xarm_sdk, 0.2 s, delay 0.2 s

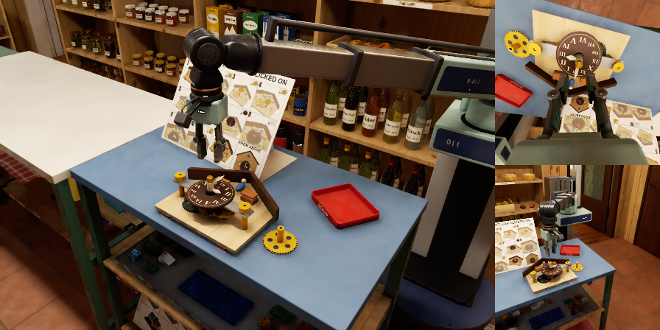R 756 -458 184, 0 0 -100, 25 -97 0, 28. Base. Camera 1303 66 621, -67 -52 -53, -61 79 0
arm.set_servo_cartesian([755.9, -457.5, 184.4, -179.8, 0.1, 14.6])
arm.set_gripper_position(248)
base.move(0.0, 0.0, 0.0)

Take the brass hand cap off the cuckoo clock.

arm.set_servo_cartesian([757.8, -459.8, 138.3, -179.8, 0.1, 14.6])
base.move(0.0, -0.1, 0.0)
